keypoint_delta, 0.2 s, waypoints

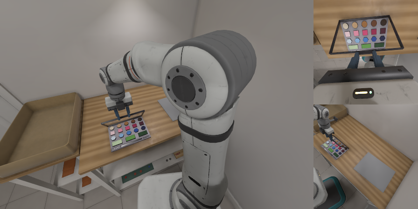R -170 436 376, 2 100 -6, 92 0 40, 40. Base. Camera 1408, 0 69 73, 100 0 0

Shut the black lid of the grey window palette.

R516527462500500511492500507 B500500500
